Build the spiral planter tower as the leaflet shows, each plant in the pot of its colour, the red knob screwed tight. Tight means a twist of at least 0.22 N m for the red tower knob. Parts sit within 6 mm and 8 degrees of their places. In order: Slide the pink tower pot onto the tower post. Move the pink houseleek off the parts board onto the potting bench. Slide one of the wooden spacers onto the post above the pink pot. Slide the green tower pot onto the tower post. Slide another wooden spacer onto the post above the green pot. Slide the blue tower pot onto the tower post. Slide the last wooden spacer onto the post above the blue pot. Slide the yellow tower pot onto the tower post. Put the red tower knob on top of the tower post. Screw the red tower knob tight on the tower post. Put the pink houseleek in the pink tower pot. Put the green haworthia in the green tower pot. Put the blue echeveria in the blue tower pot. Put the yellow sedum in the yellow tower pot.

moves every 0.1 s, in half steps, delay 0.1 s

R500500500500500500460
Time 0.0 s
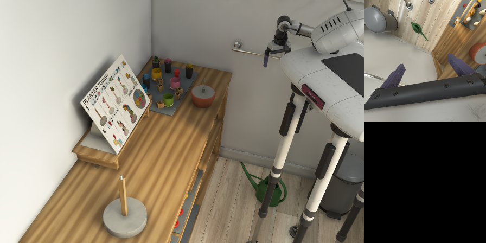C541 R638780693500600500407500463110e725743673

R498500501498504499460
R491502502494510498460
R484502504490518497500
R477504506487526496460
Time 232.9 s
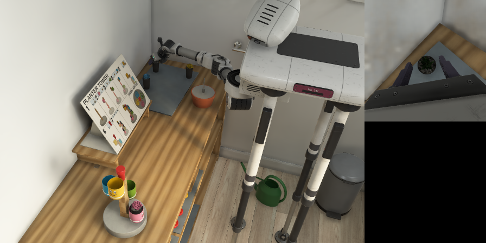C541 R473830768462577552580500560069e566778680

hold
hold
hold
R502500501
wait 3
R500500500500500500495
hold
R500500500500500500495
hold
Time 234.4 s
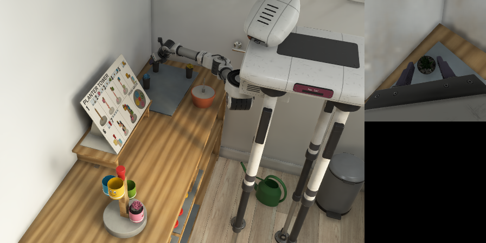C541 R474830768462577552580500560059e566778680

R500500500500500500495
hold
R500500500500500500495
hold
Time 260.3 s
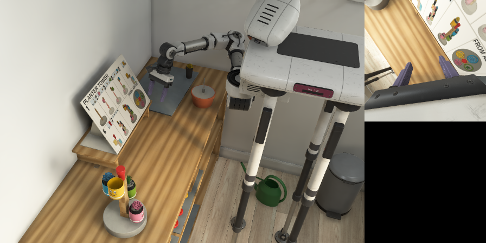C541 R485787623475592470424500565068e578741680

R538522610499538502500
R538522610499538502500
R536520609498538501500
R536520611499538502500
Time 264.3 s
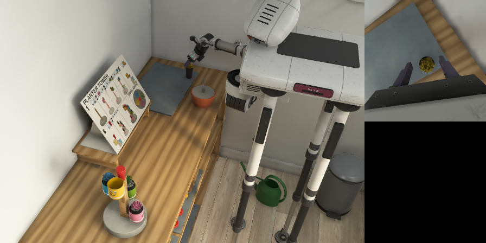C541 R526824755461587530562500579068e615763675

R500536500
R500520500
hold
hold
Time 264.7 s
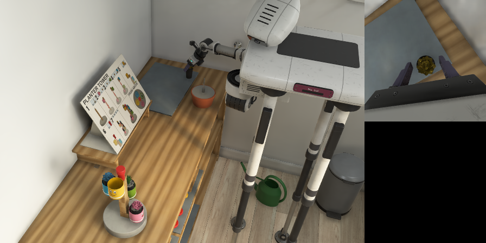C541 R526830755461587531562500579068e615767675

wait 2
R500500500500500500495
hold
R500500500500500500495
hold
R500500500500500500495
hold
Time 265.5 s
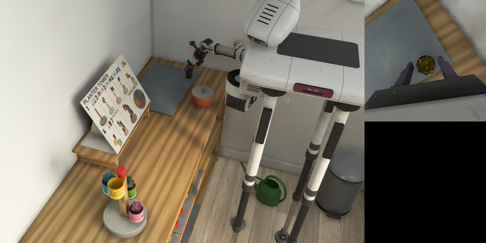C541 R526830755461587531562500579063e615767675

R500500500500500500495
hold
R500500500500500500495
hold
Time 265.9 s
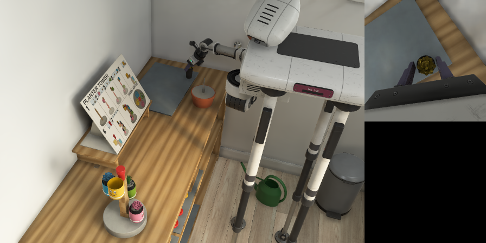C541 R526830755461587531562500579053e615767675

R500500500500500500495
hold
R500486500500500500495
R501464498
R498440491500496500500
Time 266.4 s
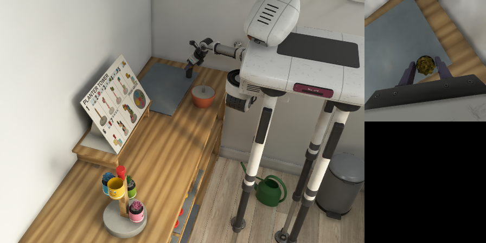C541 R526829755461587531562500579050e615767675

R493424475500490500504
R487422452500480500500
R480428427500472500500
R477436410500468500500
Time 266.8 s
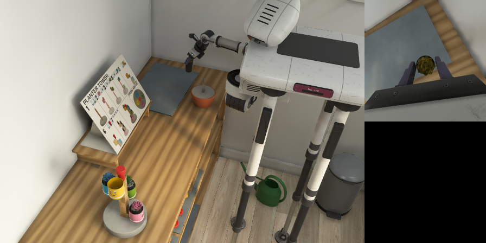C541 R524814747458587527554500584050e618759673

R476444401500466500500
R475448396498466501500
R473452396498466501500
R473454396498466499500
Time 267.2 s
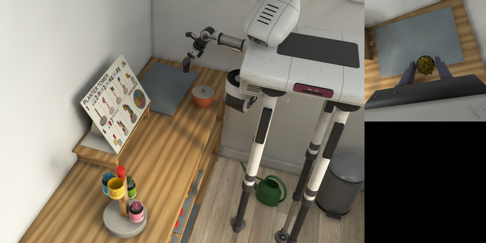C541 R520802726453587516532500595050e625754670

R473456394500466500500
R474456392500466500500
R474456392498466501500
R474458392498466501500
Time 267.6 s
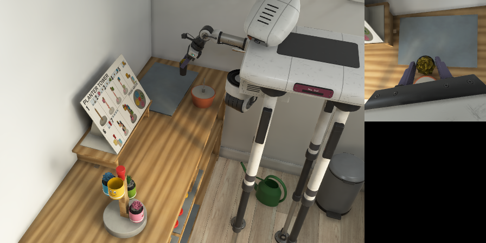C541 R515793704451587505509499600050e628750667

R474460392498466499500
R474460392500466500500
R474460392499466502500
R475462390498466501500
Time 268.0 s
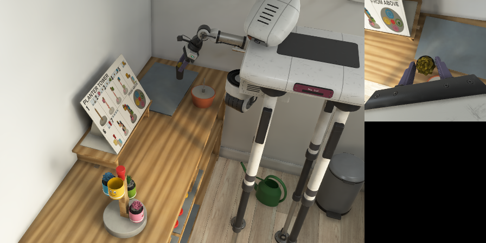C541 R511784682451587493485499599050e628748667

R475462390498466499500
R475462390498466499500
R476464393500466500500
R476464393500466500500
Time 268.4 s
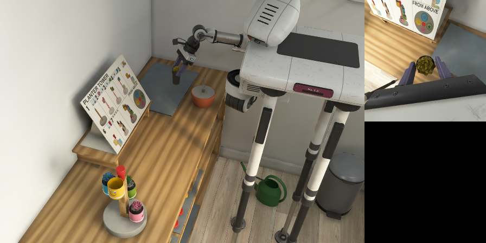C541 R506776659454587481461500592050e623745669

R477466391498468499500
R475466390498468501500
R476466393499466502500e440472519
R476466393500466500500
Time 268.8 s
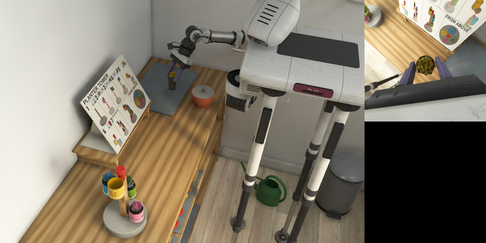C541 R502769636460587471441500581050e613741673

R477468391498466499500
R477470391498468501500
R478470391498468501500
R478468391500466500500
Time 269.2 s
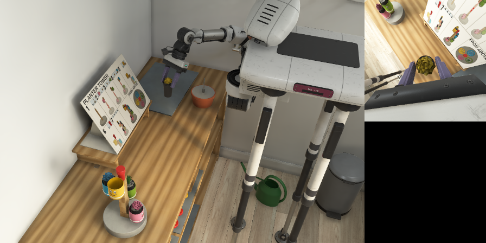C541 R498763613468587462423500564050e597734677

R478470391500466500500
R477472391500468500500e395460489
R478472393498468501500e383482488
R478472393498470501500e374494483
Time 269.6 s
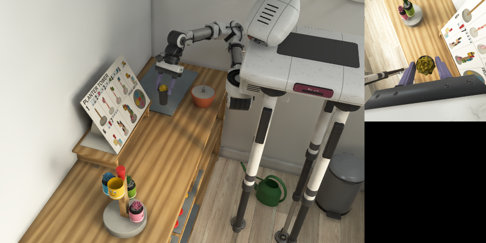C541 R494757590479587456410500544050e575727676

R476474393498474501500e368502475
R476476393500482500500e372496461
R477476391e376498452
R474476392e383498444
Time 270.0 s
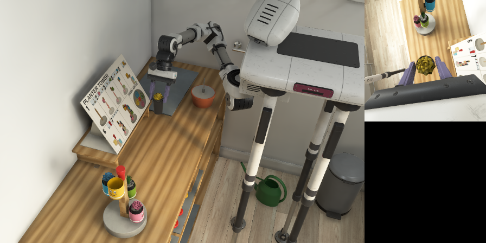C541 R490751567486587452404500528050e549726670

R473478394e390498436
R473480394e395500427
R474482392e398504417
R473482389e404504409
